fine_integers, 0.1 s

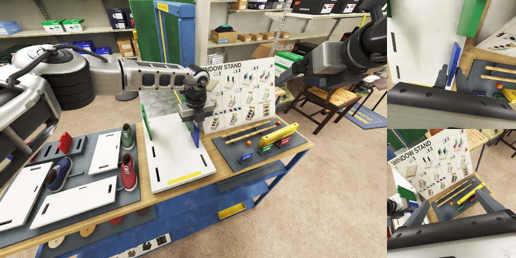R 467 -279 1181, 68 1 -73, 1 -100 0, 110. L 509 -5 963, 0 0 -100, 34 -94 0, 20. Base. Camera 122 1 1340, 72 0 -69, 1 -100 0
46725,-27911,118097,-29172,-60,-11551,11000,50890,-516,96306,30927,5342,-50,2027,0,0,0

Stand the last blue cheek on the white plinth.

46707,-27912,118110,-29171,-59,-11555,11000,50832,-468,98696,30936,5342,-50,2027,1,-3,2
